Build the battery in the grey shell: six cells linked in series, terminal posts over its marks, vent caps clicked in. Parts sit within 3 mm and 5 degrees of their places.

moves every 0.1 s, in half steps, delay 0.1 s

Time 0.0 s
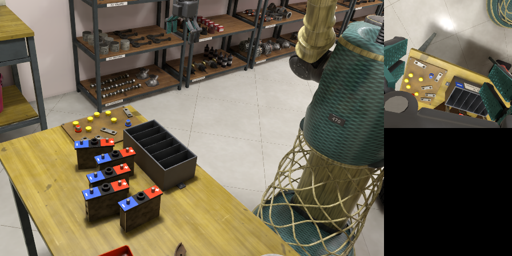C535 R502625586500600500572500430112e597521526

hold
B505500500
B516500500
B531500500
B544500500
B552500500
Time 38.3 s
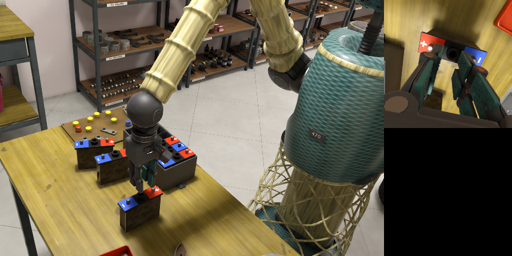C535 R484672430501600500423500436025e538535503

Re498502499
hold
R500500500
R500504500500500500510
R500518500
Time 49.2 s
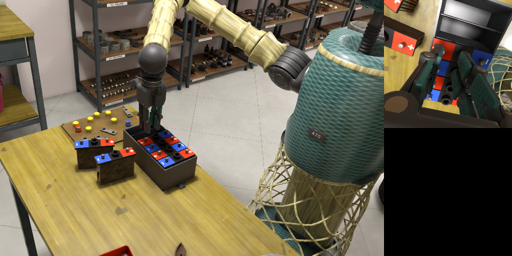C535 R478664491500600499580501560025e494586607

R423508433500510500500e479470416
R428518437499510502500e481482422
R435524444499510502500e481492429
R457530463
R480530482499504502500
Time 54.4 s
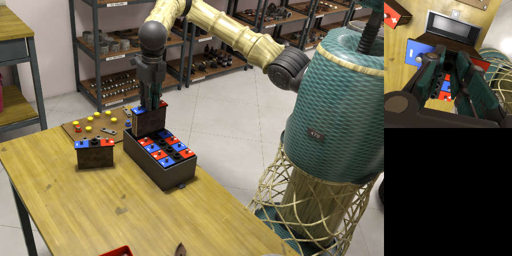C535 R480653508499600498577501563019e499602627

R504510498
R503512499
R502518501
R501532503
R502544501
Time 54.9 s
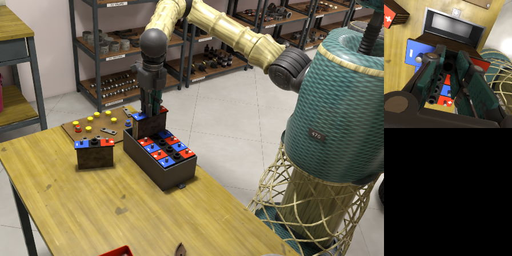C535 R480660508499600498577502563019e499604627

R503546499
R504546500
R504540500
R503532499
R503518499e497510498
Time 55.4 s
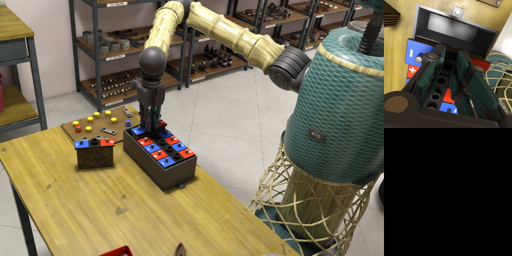C535 R480676508499600498577502563019e498608627

R504508500
R503498499
R503496499
hold
hold
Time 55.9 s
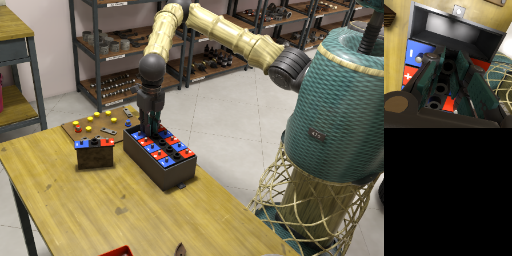C535 R480678508499600499577501563019e498609627

R503490499
hold
hold
hold
R501498498500500500510
R501498498500500500506
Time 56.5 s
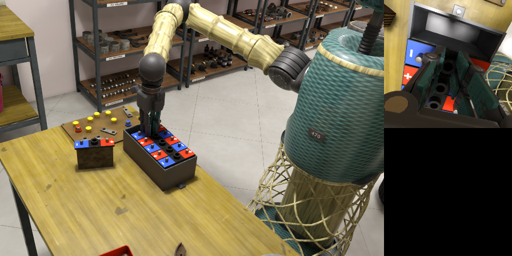C535 R480678508499600499577502563025e498608627

R502500501
hold
hold
hold
R501474498
